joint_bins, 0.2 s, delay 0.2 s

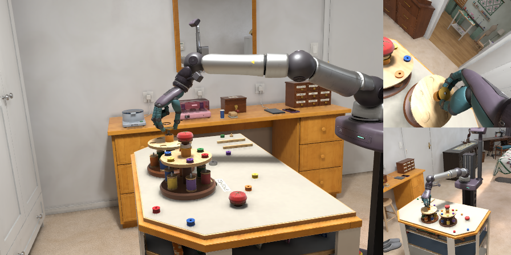R joints -11 71 -68 35 -100 -62 147, 822 -31 170, -1 0 -100, 99 14 -1, 28, tips 14 25 124, 24 68 125, 6 68 125, -10 42 58, -22 41 52. Torso joints 663. Base. Camera 972 1120 432, -19 -96 -23, -98 21 -5

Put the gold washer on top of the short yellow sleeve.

127 129 129 130 129 130 126 36 128 128 128 128 128 128 128 128 128 128 128 128 128 128 128 128 128 128 128
